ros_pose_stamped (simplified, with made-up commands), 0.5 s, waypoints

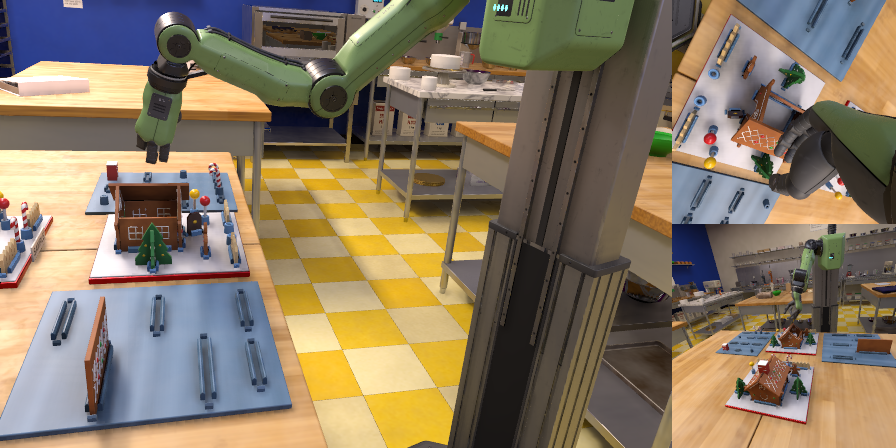R 560 -405 196, -15 -76 -63, 46 51 -73, 22, tips 15 28 124, 24 65 125, 7 66 126, -10 41 66. Base. Camera 842 644 471, -51 -78 -36, -85 52 8
pose: {position: {x: 0.5596, y: -0.4053, z: 0.1963}, orientation: {x: 0.245, y: 0.869, z: -0.429, w: 0.037}}
gripper: {position: 0.0224}
thumb: {thumb_x: 0.0153, thumb_y: 0.0279, thumb_z: 0.1243}
index: {index_x: 0.0240, index_y: 0.0649, index_z: 0.1255}
middle: {middle_x: 0.0066, middle_y: 0.0656, middle_z: 0.1256}
ring: {ring_x: -0.0098, ring_y: 0.0405, ring_z: 0.0659}
base: {forward: 0.0000, left: 0.0000, turn_left: 0.000}

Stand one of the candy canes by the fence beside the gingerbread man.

pose: {position: {x: 0.5277, y: -0.4561, z: 0.1933}, orientation: {x: 0.505, y: 0.760, z: -0.408, w: -0.028}}
index: {index_x: 0.0240, index_y: 0.0650, index_z: 0.1255}
middle: {middle_x: 0.0066, middle_y: 0.0657, middle_z: 0.1256}
ring: {ring_x: -0.0098, ring_y: 0.0403, ring_z: 0.0652}
base: {forward: 0.0000, left: 0.0000, turn_left: -0.001}
